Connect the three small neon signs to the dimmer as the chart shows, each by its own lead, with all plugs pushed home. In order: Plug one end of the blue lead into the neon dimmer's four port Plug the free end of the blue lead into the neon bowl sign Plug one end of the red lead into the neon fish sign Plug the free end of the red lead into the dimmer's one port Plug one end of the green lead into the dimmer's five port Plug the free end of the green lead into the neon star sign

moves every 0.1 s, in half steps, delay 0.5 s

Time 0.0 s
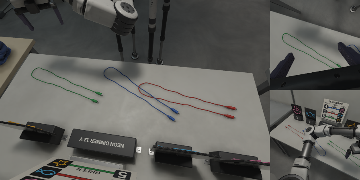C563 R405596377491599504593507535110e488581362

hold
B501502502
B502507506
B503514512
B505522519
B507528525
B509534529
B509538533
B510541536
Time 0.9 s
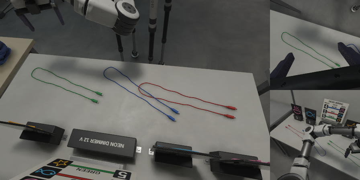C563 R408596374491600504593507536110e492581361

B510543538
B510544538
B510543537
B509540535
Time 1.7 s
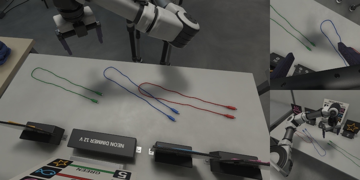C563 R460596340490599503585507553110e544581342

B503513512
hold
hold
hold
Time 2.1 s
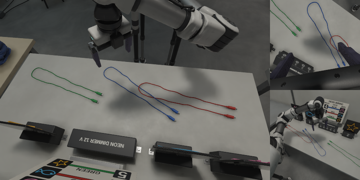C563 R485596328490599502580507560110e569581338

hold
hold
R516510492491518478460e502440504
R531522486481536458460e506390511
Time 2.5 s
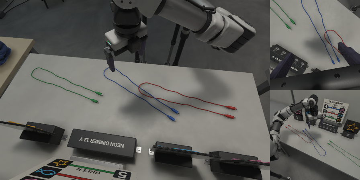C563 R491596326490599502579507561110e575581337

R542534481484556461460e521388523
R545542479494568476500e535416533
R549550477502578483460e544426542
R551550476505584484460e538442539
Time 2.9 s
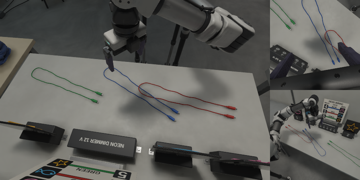C563 R492596326494600500581504558110e575577337

R552552475507586483460e532482526
R551552473508586480460e530518514
R551554473510586479500e528528510
R552552475511586478500e529526512
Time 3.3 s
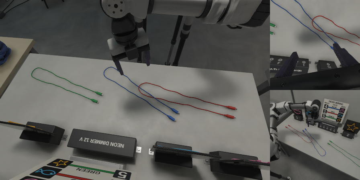C563 R501605321514599490598488517073e580558343

R552552475513586477500e527522513
R552552475512586476500e525518514
R551554476514584475500e520514512
R551552476516584474500e518508513
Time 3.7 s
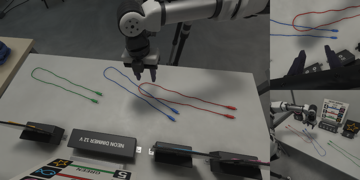C563 R511615316519597486588476458033e587558347

R551552473517584473500e515504512
R553552472519582472500e515502512
R551552473519582472500e513498511
R551550476521580471500e517510511
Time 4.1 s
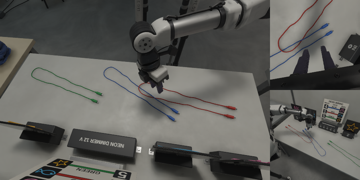C563 R522626311526595482544472415030e592562350

R545542479517570473500e510514506
R536534483516554478500
R523522488511536486500
R514512493507522492500
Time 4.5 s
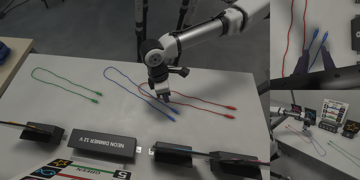C563 R532637306532592477485481403030e595562352

R507506496503512496500
R504504500501506497500
hold
R500500500
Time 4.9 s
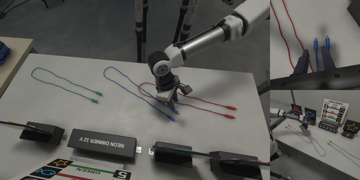C563 R540644303536590474446498416030e597564353

hold
hold
R502520495
R503540489500502500500
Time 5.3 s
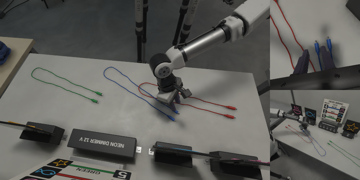C563 R541645302536589473441500419030e597564354

R505548488
R505542493
R504528495
R503518496
R501508497
R500504500
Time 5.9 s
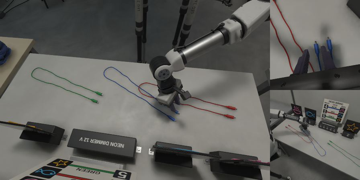C563 R541650301536589473441500419030e597567353

hold
R500500500500500500470
R500500500
hold
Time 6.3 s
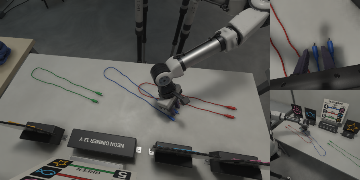C563 R542656300536589473441500420030e597570352

hold
hold
hold
hold
hold
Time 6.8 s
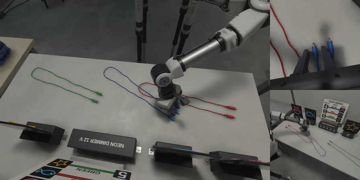C563 R542656300536589473441500420028e597570352

R493478499500502500500e498480501
R481452498498506501500
R458430497497520504500
R432428495494532505500
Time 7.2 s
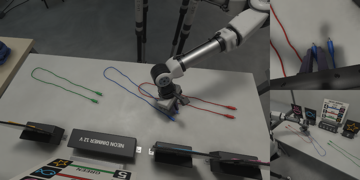C563 R542656300536589473441500420012e597570352

R402440494493542508500
R381458492495544507500e459486469
R370478493497546506500e442494458
R366492493498544505500e435504453
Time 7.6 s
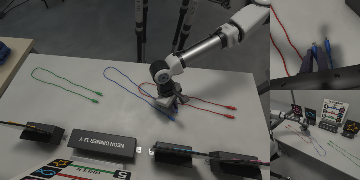C563 R538648300534589470436498423012e596565352

R365500496500544504500e429508454
R365502496501544502500
R368502497500544500500
R369502496499542498500
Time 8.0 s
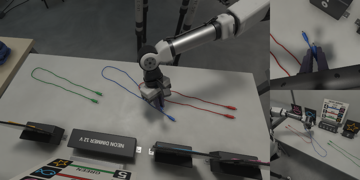C563 R516638298519589459416493446012e588562347

R369506491500542496500e405510464
R372512488499542494500e398508469
R388520479498538492500
R412528474498532492500
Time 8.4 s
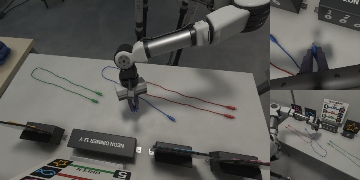C563 R486639297503589455403492477012e572564337

R445526472499522494500
R475524477498514496500
R492518480
R496516484
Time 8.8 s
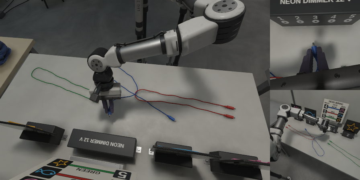C563 R464641294496589455400497502012e553567331

R500512487500500500500
R500510491
hold
R499502498
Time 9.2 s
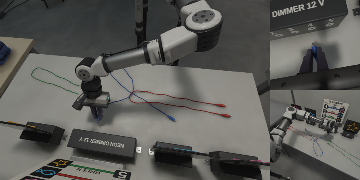C563 R456646289494589455401500513012e546570329

hold
hold
hold
hold
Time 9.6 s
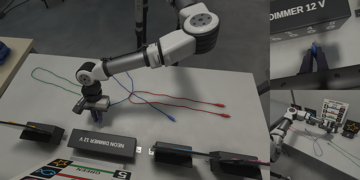C563 R456648287494589455401500514012e545572329

hold
R499500489
R496500479
R495500473
R495500473
R495500478
R496500484
R497500486
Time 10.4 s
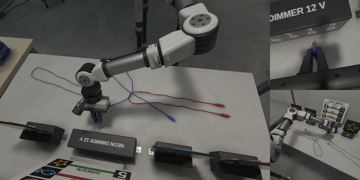C563 R455648285494589455401500513012e544572329

R498500488e488494499
Re496494500
R499500494
hold
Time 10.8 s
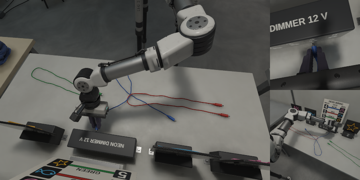C563 R455648281494589455401500514012e543573329

hold
R499500489
R498500483
R499500480
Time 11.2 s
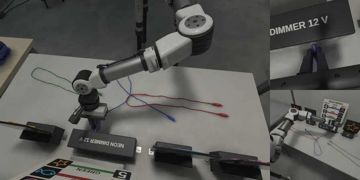C563 R454648280494590456401500513011e542573329

R498500479
hold
R498502488496500500500
R499502494
R501502502
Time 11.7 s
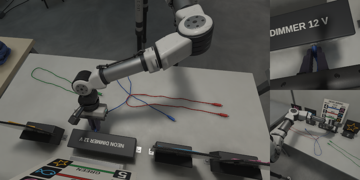C563 R454648279494590457401500513011e541573329

hold
hold
hold
hold
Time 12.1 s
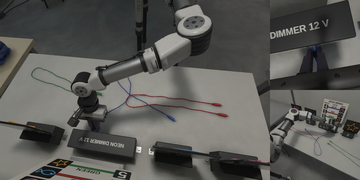C563 R454648278495590457401501513011e541573329

R501500502500500500518
hold
hold
hold
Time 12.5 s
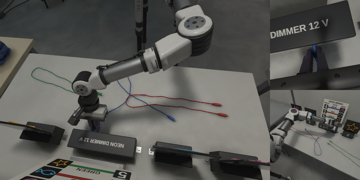C563 R454648278494589455401500514011e542573329

R500500500
hold
R501496502
R505478513
R513458525500498500500
R543446534500486504500e545460508
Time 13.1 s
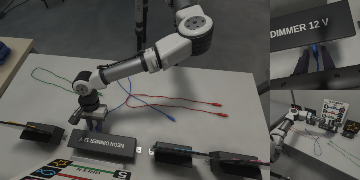C563 R454648279494589455401500514029e542573329

R575448536502472508500e573460514
R610464529503460510500e594468521
R626484522502454512500e604484527
R639498516500450509500e602488532
R642502514501448506500e595490536
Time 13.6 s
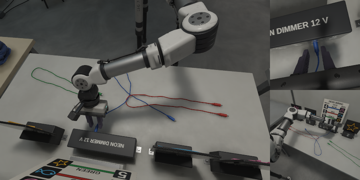C563 R457641283495589455401499510029e546569330

R643506511501448502500e583488538
R643508511502446499500
R644512513502446495500
R641518515503446492500
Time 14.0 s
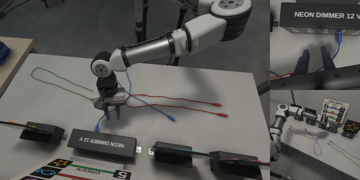C563 R481636288501589454402491481029e566564335

R627528515506448490500e544498529
R608538516507454492500
R576536512507466492500
R548534509506476495500
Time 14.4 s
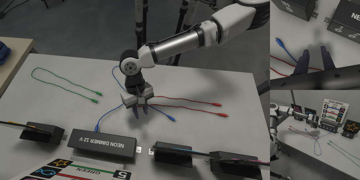C563 R510637291517589458416491447029e583562343

R525524505504486495500
R513514502501492497500
R504506503
R501502502
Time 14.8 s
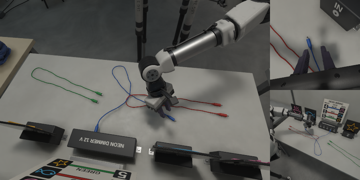C563 R532644294533589470436498423029e590564348

hold
hold
R503516489
R506532481500502500500
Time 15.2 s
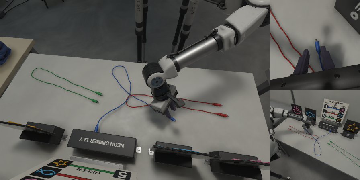C563 R535647295537589473442500419029e590566348

R508538480
R505530488
R503522494
R501514497
R501508497
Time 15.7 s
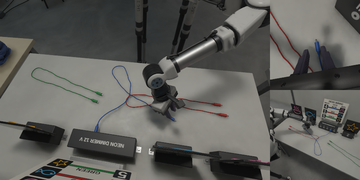C563 R536651293537589473441500419029e590568347

hold
hold
R500500500500500500471
hold
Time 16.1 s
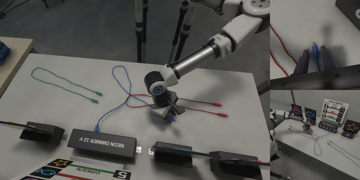C563 R537655292537589473441500419029e590571346

hold
hold
hold
hold
hold
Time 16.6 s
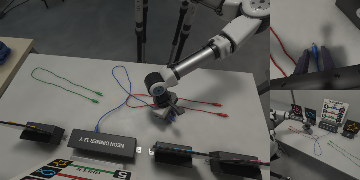C563 R537656291537589473441500419028e590571346

hold
R506476499501502502500e506476508
R516452496499508503500e520462521
R533432490496526505500
R554432483493542508500
R581442474492556511500
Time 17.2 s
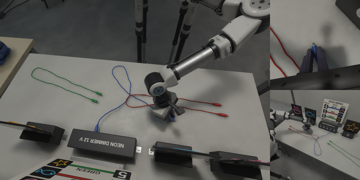C563 R537656291537589473441500419011e590571346

R604458471494562510500e594474620
R618478468497564506500
R625492467499564503500
R624506465499564498500
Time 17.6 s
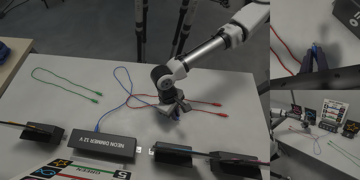C563 R543644289529589466429496430011e598563355

R620514462499562494500
R601522456499554489500e516530523
R577530453498546488500
R543528462499532489500
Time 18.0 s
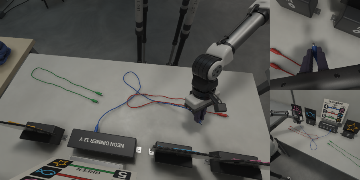C563 R566639283507589456406491467012e614560378

R518522475499520494500
R502516483
R499516485499504498500
R495514487
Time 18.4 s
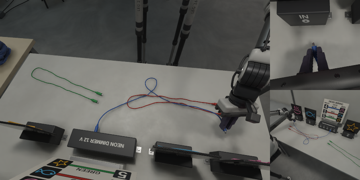C563 R587643275495589455400496504012e619567384

R497510490
hold
hold
hold
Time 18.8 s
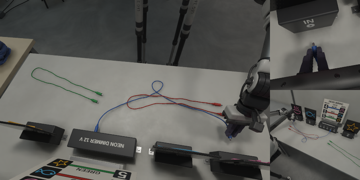C563 R589647271493589455401499513012e618571381

hold
hold
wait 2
R496500484
R495500469499500498500
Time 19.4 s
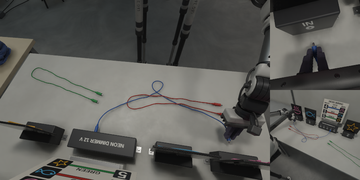C563 R589648270493589455401499514012e617572380

R492500459e480502461
R494500463
R496498471
R499500480
R499500485
R497500486
hold
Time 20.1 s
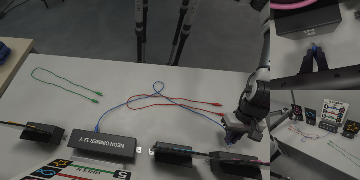C563 R588648264494589455401500514012e614573373

hold
hold
R499500489
R497500486
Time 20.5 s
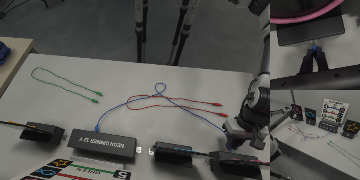C563 R587648260494589455401500513012e613574371

R497500481
R496500479
R497500481
R498500488
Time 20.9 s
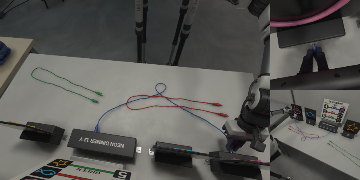C563 R587648259494589455401500514011e612574370

R499500494
R499500503
hold
R499500503
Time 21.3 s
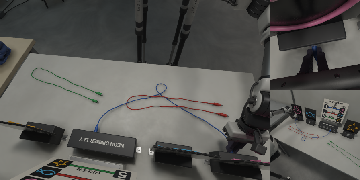C563 R587648258494590457401500513011e611575369

hold
hold
R499500503502500499518
hold
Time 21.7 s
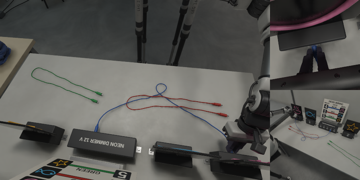C563 R587648258494589455401500513011e612575370

hold
hold
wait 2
R501488506
R504468521e509472518
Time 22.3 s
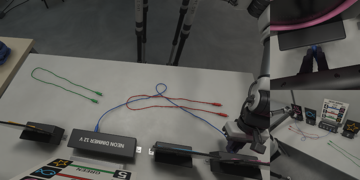C563 R587648258495589455401501513021e612575370

R505454531499492503500
R503454537500480509500
R502464542502464512500
R503472548501448515500e511456535
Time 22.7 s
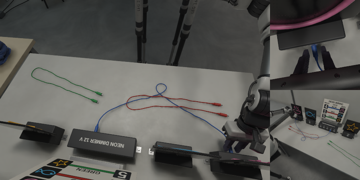C563 R587648259495589455401501513029e612574370

R503482557501436515500
R501492563501430511500
R500504565501428506500
R501512563501428502500e494468505
